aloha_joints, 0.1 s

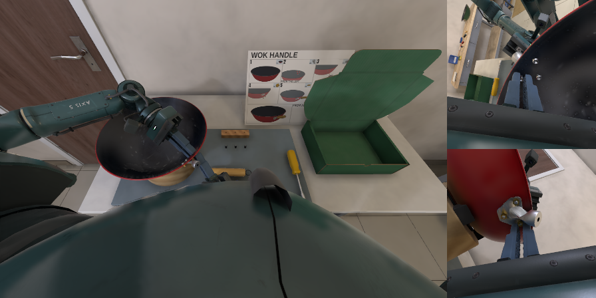R joints 7 11 -69 89 31 44 69, 325 135 967, 53 65 55, -31 -45 84, 7. L joints 49 66 -64 109 -50 72 -157, 331 163 984, -34 -78 -52, -12 59 -80, 7. Torso joints 446. Base. Head 12 55. Camera 100 15 1363, 56 12 -82, 21 -98 0
[0.851, 1.148, -1.120, 1.902, -0.877, 1.262, -2.735, 0.07, 0.128, 0.188, -1.200, 1.549, 0.535, 0.775, 1.204, 0.06, 0.446, 0.000, 0.000, 0.000, 0.210, 0.961]

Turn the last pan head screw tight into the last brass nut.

[0.854, 1.146, -1.119, 1.902, -0.877, 1.262, -2.732, 0.20, 0.128, 0.187, -1.200, 1.548, 0.535, 0.773, 1.204, 0.00, 0.446, 0.000, 0.000, 0.000, 0.210, 0.960]
